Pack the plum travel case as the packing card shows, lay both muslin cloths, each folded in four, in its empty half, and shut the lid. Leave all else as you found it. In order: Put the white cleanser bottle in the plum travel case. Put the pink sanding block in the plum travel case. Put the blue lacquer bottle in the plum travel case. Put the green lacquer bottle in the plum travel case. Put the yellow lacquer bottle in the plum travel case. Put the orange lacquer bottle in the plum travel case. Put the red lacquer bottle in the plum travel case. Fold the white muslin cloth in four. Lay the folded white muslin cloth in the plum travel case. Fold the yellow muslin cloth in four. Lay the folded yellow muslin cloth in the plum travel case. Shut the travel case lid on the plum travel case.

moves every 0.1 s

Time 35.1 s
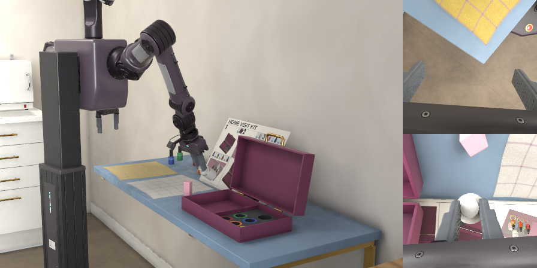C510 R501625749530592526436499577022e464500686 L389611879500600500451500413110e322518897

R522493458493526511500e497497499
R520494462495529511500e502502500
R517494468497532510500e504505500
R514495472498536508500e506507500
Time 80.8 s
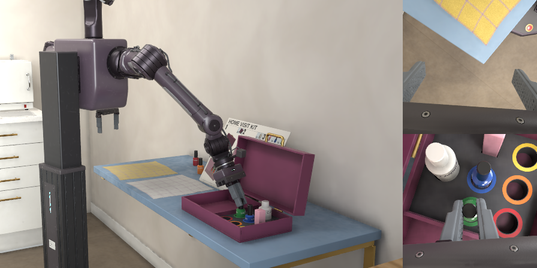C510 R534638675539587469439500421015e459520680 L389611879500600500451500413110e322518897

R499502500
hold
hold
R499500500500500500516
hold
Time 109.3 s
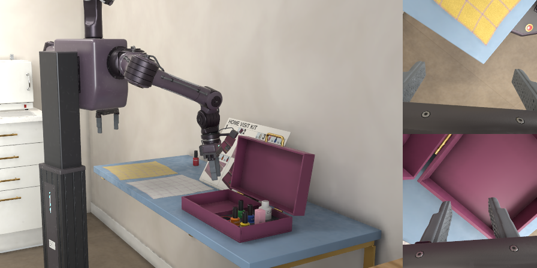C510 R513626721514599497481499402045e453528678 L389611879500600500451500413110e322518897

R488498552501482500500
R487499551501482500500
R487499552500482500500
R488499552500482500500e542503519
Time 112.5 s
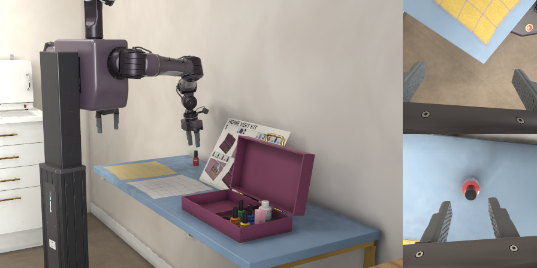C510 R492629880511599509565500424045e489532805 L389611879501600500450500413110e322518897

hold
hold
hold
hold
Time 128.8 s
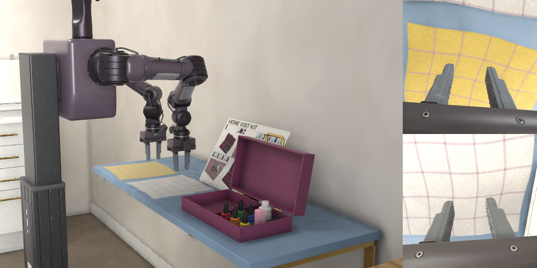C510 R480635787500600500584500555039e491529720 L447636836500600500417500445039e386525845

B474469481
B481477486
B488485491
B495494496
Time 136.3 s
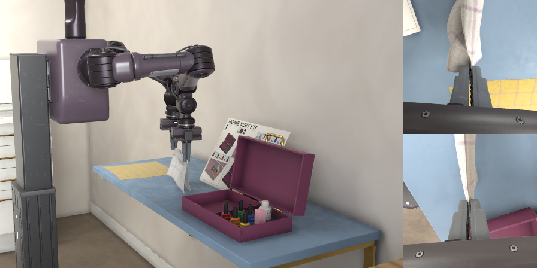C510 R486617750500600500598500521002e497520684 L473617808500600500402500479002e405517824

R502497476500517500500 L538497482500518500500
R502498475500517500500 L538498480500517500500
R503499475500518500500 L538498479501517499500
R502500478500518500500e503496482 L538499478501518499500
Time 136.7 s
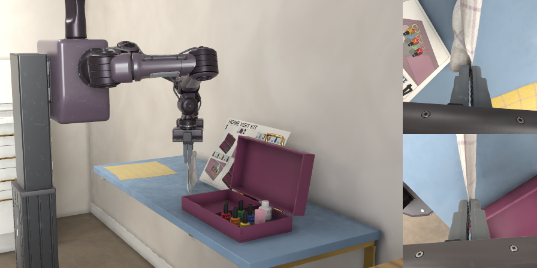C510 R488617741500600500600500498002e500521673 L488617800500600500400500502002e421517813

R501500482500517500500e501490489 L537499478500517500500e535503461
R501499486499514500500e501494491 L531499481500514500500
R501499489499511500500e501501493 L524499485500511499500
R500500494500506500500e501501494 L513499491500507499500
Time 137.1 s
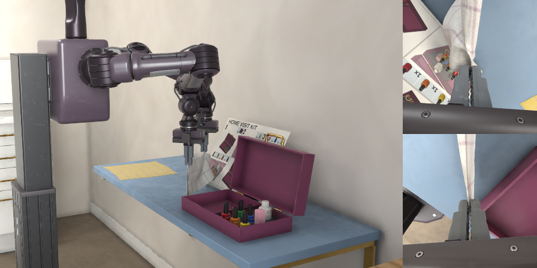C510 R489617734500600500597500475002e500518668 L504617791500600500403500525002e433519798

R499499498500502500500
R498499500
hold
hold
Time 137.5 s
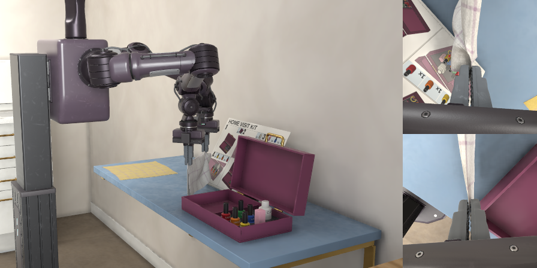C510 R489617734500600500597500474002e500518667 L504617791500600500403500526002e434519796

hold
hold
R499500498
hold
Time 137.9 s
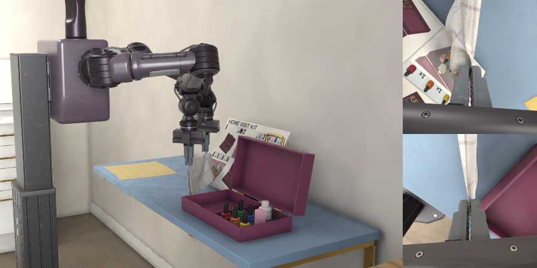C510 R489617733500600500597500474002e500518667 L504617791500600500403500526002e434519797

hold
hold
hold
hold
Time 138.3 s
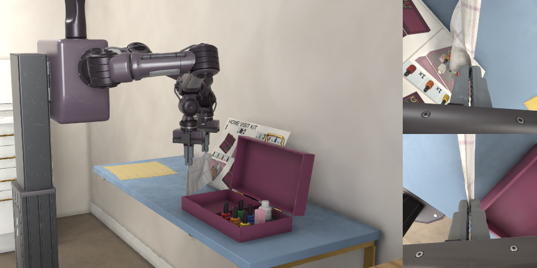C510 R489617733500600500597500474002e500518667 L504617791500600500403500526002e434519797

hold
hold
hold
hold
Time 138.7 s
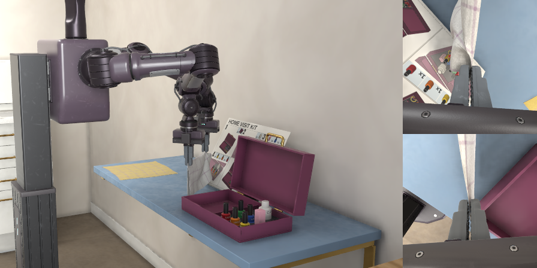C510 R489617733500600500597500474002e500518667 L504617791500600500403500526002e434519797

hold
hold
hold
hold
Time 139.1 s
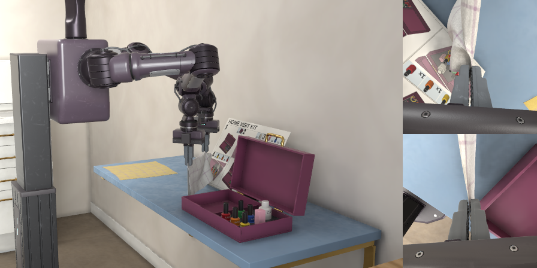C510 R489617733500600500597500474002e500518667 L504617791500600500403500526002e434519797

hold
R493507502 L492509503
R486516505 L485518505
R479520506 L478522507
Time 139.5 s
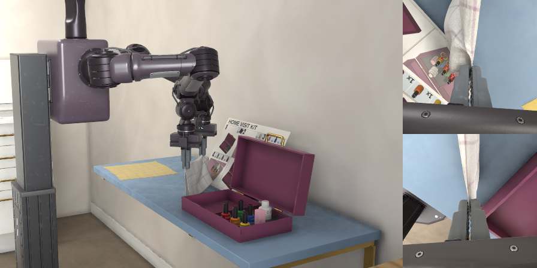C510 R485622735500600500597500474002e500520669 L500622792500600500403500526002e432520799

R474521507500501499500 L474522508
R472522507 L472522507500500499500
R473522506500500498500 L472521507500500498500
R474522506499500496500 L474522507500500496500
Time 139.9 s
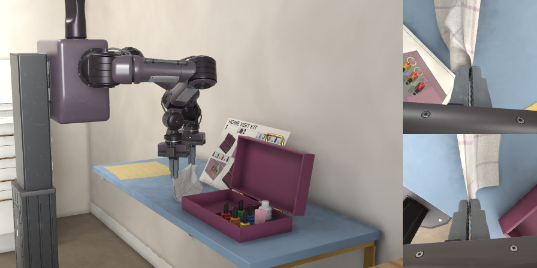C510 R474632738502600500597498474002e499528677 L489632796502600499403502526002e425524809

R475522506499500495500 L475523506499500495500
R475523506498500495500e489515530 L475523506498500495500
R475523506498500495500e487514531 L476523506499500495500
R476523506499500495500 L476523506499500494500
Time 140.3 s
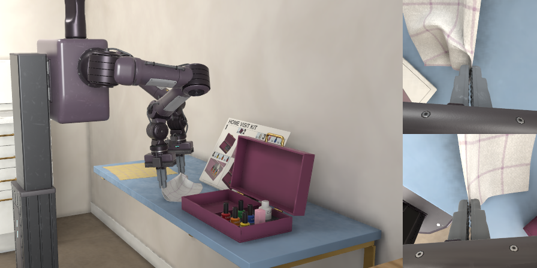C510 R463642741510599497596490474002e494535690 L478643799510599498404510526002e415528818

R477523505499500495500 L476522506499500494500
R478521504499500495500 L478520505499500495500e477516513
R481517503499500496527 L482517504499500496528
R489509502500500498500 L489510502
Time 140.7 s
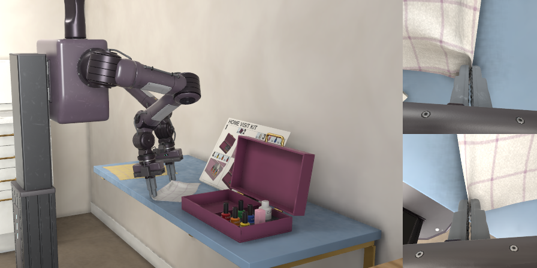C510 R454651743517599495595483474002e487543701 L470651801517598496405518525002e405534824

hold
hold
R500500498500500500500
hold
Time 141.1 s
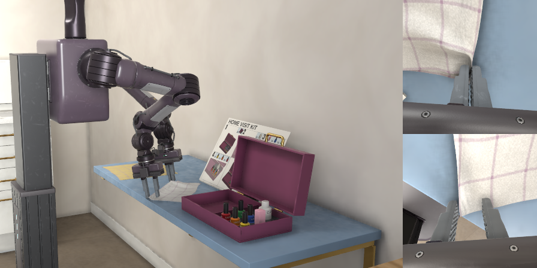C510 R454651743517598496595483474029e486543702 L470651801517598496405518525002e404534824

hold
hold
hold
hold
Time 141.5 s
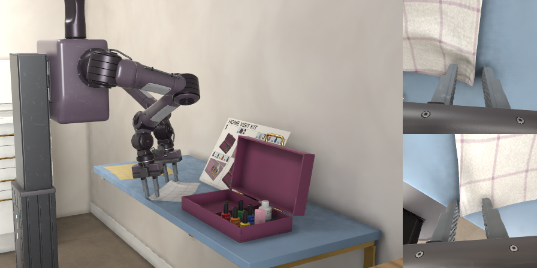C510 R454651743517598496595483474029e486544702 L469652801517598496405517525030e404534824

R500497498 L499496499
R498486499501500503500 L498485499501500503500
R497474500502499505532 L496474500501499505532
R503472502502495506500 L494473496501496506500
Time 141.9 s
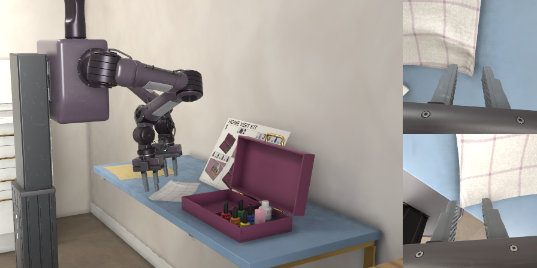C510 R454644744512599498596488476029e489540699 L468644802512599497404513524030e404531825

R509478503502491506500 L492478493500491506500
R516487504502487504500e510482487 L492486491499486505500
R520495505502483502500e508487488 L492494491499483503500
R521498505502482502500e507490488 L492498490498483502500
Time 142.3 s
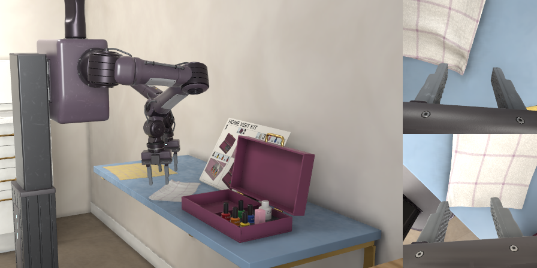C510 R461639746506600502600494497058e493533693 L465639798507600497400507503061e404529825

R521498505502482502500 L491498489498482502500
R522498505502482502500 L492498489498482502500
R522499505502482502500 L492498489498482502500
R521499505502482502500 L494499488498482502500
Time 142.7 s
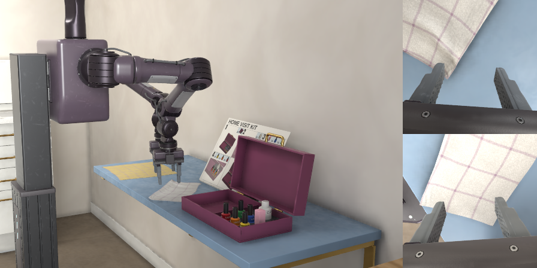C510 R471639749502600506597497524061e496530688 L462639793505600496403503475062e402531826

R520499506502482502500 L494500487497482502500
R518500508501482503500 L496500486497483501500
R517500510501482502500e498494506 L497500486498483500500e501504499
R514500509502481501500e497494508 L498500486498482500500e503505498
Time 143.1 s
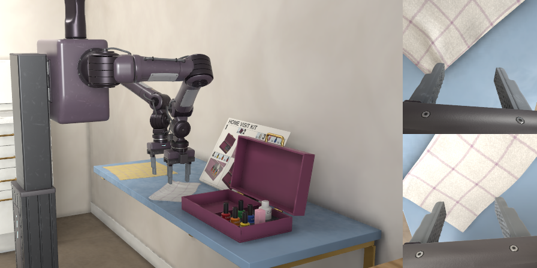C510 R479639753496600508587499550061e496527688 L460639788505600493414501450062e401533826

R510501508502481501500 L499501487498482499500e502506498
R509501507501482501500 L500501486498482499500
R508501508502482501500 L502501486498482499500
R507501508502482502500 L502501486499482498500
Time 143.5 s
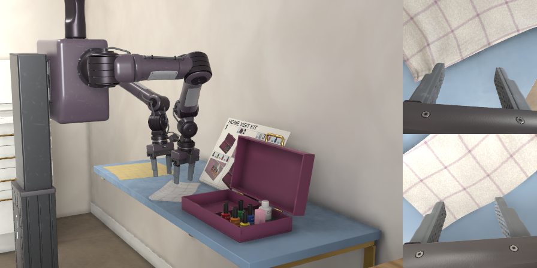C510 R483640756492599508571500570061e495525691 L461640783508599492429500430062e401536825

R507501508501482502500 L503502486499482498500
R507501509501482501500 L504502486499482498500
R507502509501482501500e493507510 L504502485499482498500
R506502510501482502500 L504502485499482498500
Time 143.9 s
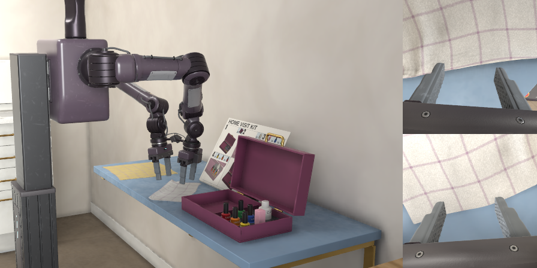C510 R487641761487599506546500589061e493526695 L463641776514599493454500411062e402540824

R505503509501483502500e492509513 L504502485499482498500
R504502508501485501500e493511511 L504502487499485498500
R503501506501488501500 L503502490499488499500
R502500503501493501500 L501500494500493500500
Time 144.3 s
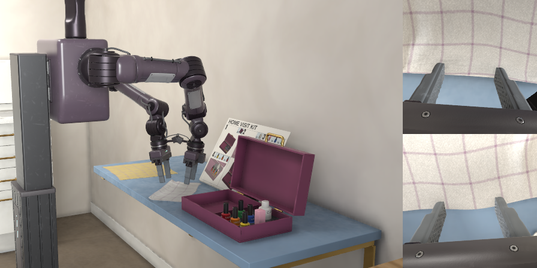C510 R489642765483599505527500596061e490529700 L465642772517598495474500404062e404544822

hold
hold
hold
hold
hold
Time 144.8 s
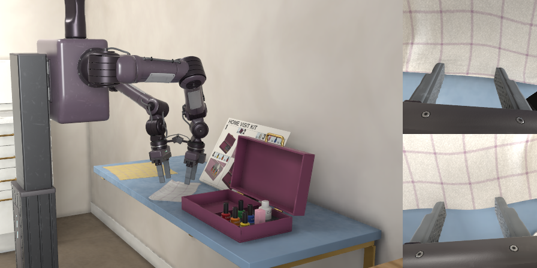C510 R489642765483598505526500597061e490530700 L465642771516599496474500403062e404544822

R496509499 L500509499500500499500
R493519499 L499518499
R493520500499501499500 L499519499500501500500
R496515500 L499514499e504505496
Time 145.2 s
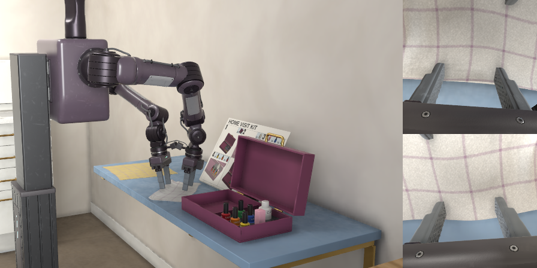C510 R487648765484599504527500596061e488534702 L465648771517598495474500404062e404547821

R498511499e496515502 L499511499e503503497
R499509498 L499509499e502503498
R500505498 L499505498
L499501498
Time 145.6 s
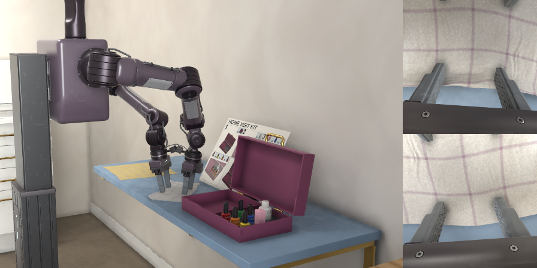C510 R486652765484599504527500596061e487538702 L465652771517598496473500404062e405548820

L499501499500500500497
R500501498500500500497 L499501499
hold
hold
R499501498500500500497 L499501499499500500497
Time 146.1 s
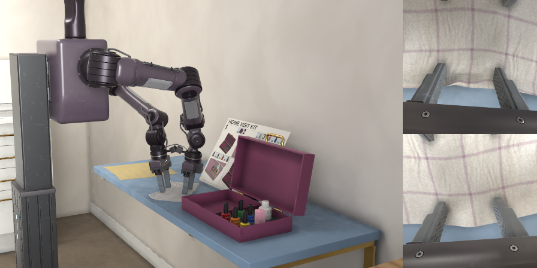C510 R486652765484599504527500596059e487538702 L465652771517598496473501404059e405548820

hold
R499501499500500500497 L499500499500500500497
hold
R500501498500500501497 L499500499500500500497
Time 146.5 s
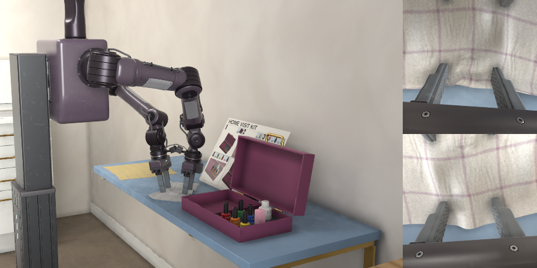C510 R486652766484599504527500596054e487538702 L465652771518598496473500404054e405548820

hold
R499501498500500500497 L499500499500500500497
hold
R499501498500500500497 L499500499500500501497
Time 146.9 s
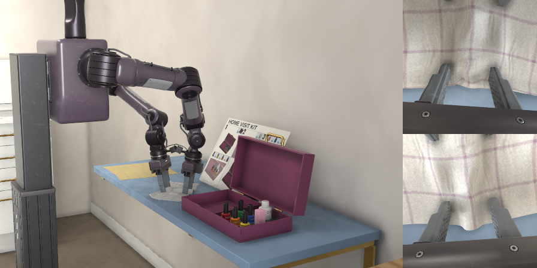C510 R486652766484599504527500596048e487538702 L465652771518598495473500404048e405548820

hold
R500501498500500500497 L499500499500500500497
hold
R500501498500500500497 L499500499500500500497
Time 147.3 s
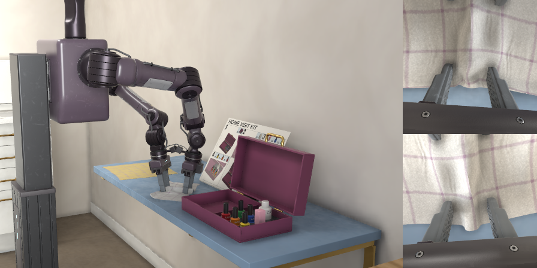C510 R486652766484599504527500596042e487538702 L465652771517598495473500404042e405548820

hold
R500501498500500500497 L500500499500500500497
hold
R500501498500500500497 L500501499500500500497
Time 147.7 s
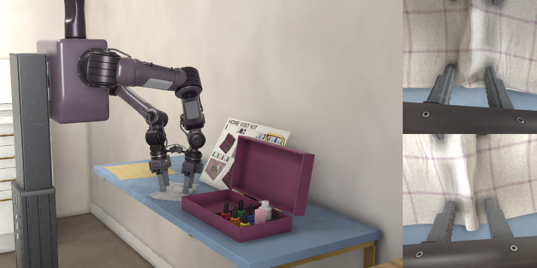C510 R486652766484599505527500596037e487538702 L464652771517598495473500404037e405548820

hold
R499501498500500500497 L499500499500500500497
hold
R500501498500500500497 L500501499500500500497
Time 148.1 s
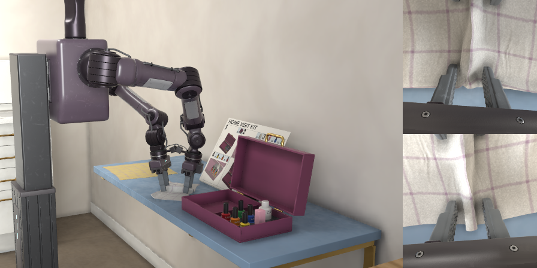C510 R486652766483599505527500596031e487538702 L465652771517598495473500404031e405548820

hold
R500501498500500500497 L499500499500500500497
hold
R500501498500500500497 L500501499500500500497
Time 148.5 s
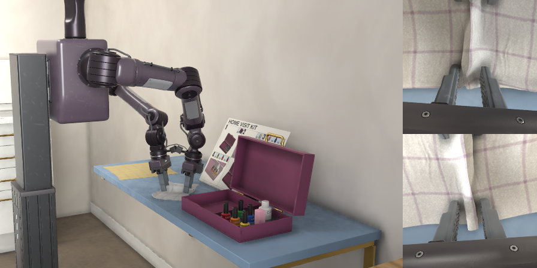C510 R486652766483598505527500596026e487538702 L465652771517598496473500404025e405548820

hold
R499501498500500500497 L499500499499500500497
hold
R500501498500500500497 L500501498500500500497
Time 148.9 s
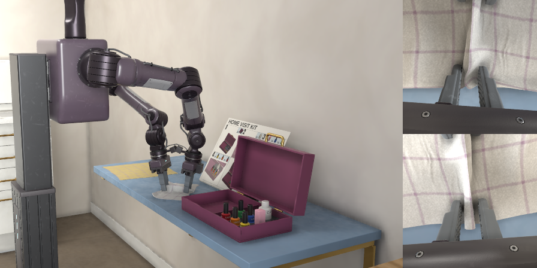C510 R486652765483598505527500596020e487538702 L465652771517598495473500404020e405548820

hold
R500501498500500499497 L499500499500500500497
L499500499
R500501498500500500497 L499501499500500500497
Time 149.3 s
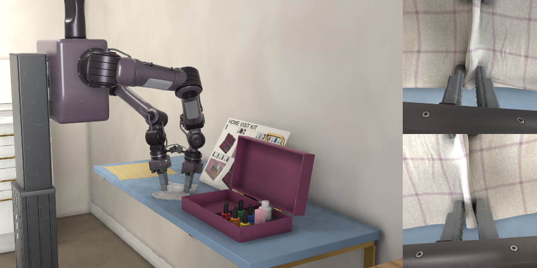C510 R486652765484599505527500596015e487538702 L465652771518598495473500404014e405548820

hold
R499501498500500500497 L499501499500500500497
hold
R500501498500500500497 L499500499500500501497
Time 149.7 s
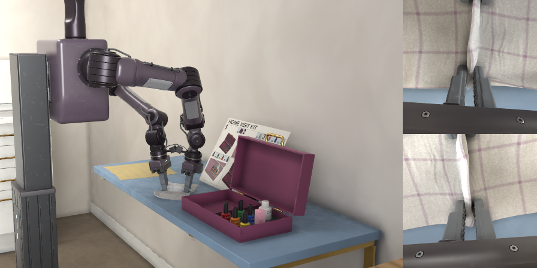C510 R486652765484599505527500596011e487538702 L465652771518598495473500404009e405548820

hold
L500501499500500500500
hold
L499501500
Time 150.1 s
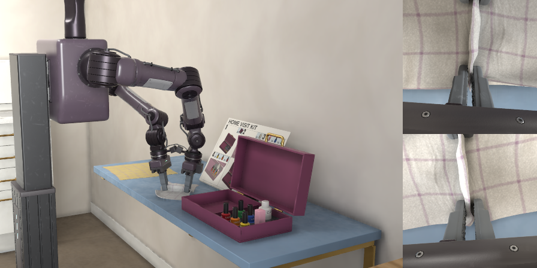C510 R486652766484599505527500596010e487538702 L465652771517598495473500404005e405548820

hold
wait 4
R500499498499500500495 L499499500500500500490
R500496498499500500495 L499496499
R500490499500500500495 L499491499
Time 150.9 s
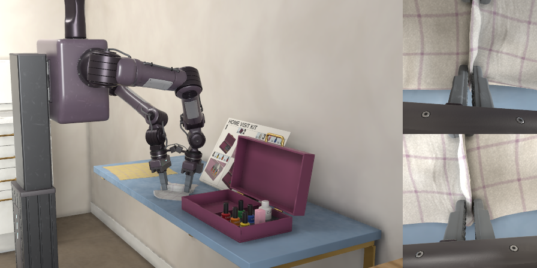C510 R486652765483599504527501596009e487538702 L465651771517598495473499404005e404548820

R499483499 L500484499
R499473498 L500474499
R499465497 L500465498501500500500
R501460494501501500500 L501460496501501500500e504481503
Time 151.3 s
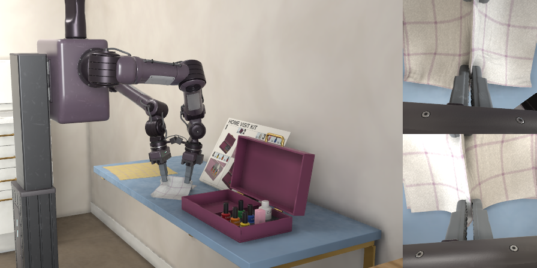C510 R486641765484599504527500596007e490531699 L465641771518598495473500404003e403544822

R502458491501502500500 L503457493501502500500e508478501
R504454485502504499500 L506454488502504500500e512479498
R506451480503506499500 L508451484503506499500e517478493
R509451476503506499500 L511451480504506499500e523469490
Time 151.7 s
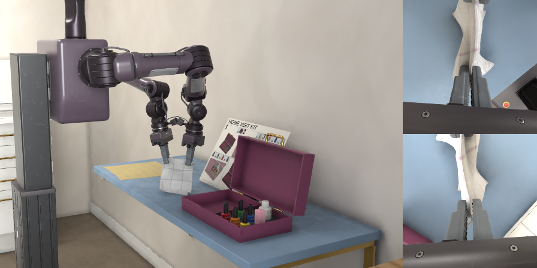C510 R488621760486599509533496594007e496518686 L467621767518598497468503405003e408534822

R510455472503507499500 L513455477504507499500e529458483
R515469464505510498500 L519469472506510498500e534462474
R520482457507513497500 L525482467508514497500e537478467
R524491453508515497500 L529491463508515496500e536489463
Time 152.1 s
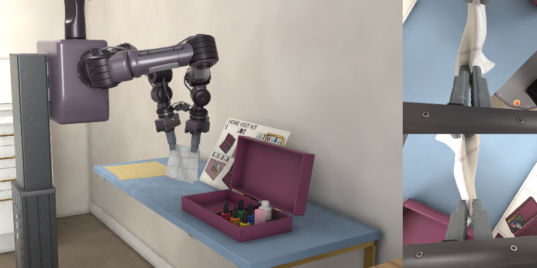C510 R494607747490598516544489589007e500511662 L474607757521598501456510411003e422519812

R527495453508515496500 L532495462507515495500e532493462
R529498454507515495500 L536497464507515494500e529497460
R532498457506516494500 L540497466507516494500e526497458
R534499459506516494500 L542498468507516493500
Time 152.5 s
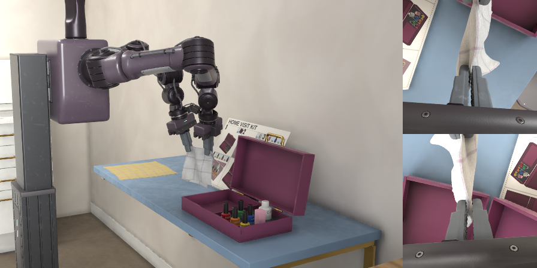C510 R509605724504595530564474572007e495513634 L492605739529595507436525427003e435516794

R536499461506515494500 L544499470506515493500
R538499463505514494500 L547499472505515493500
R538499467504514493500 L547499474505515493500
R533499472504513494500 L541499479504512493500
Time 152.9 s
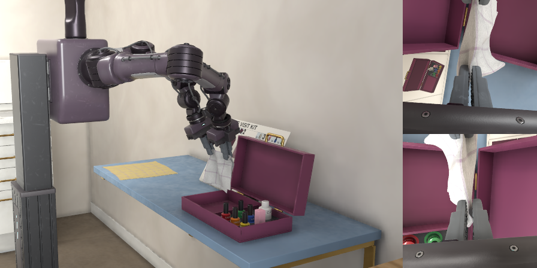C510 R524605710518592535574464556007e487518617 L510605727538592508426536444003e442517776

R526499478503510495500e490502487 L532499484503509494500
R514499489e496499495 L517498492501506496500
R503498498 L504499499
L499499502
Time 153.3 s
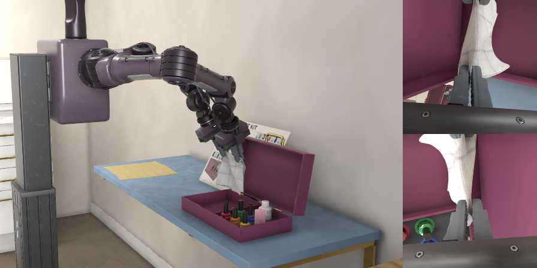C510 R534605702527589536578458546007e484519613 L522605721545589506422543454003e444518770

R498499501500501499500
L498499500
R498499499500500500500
hold
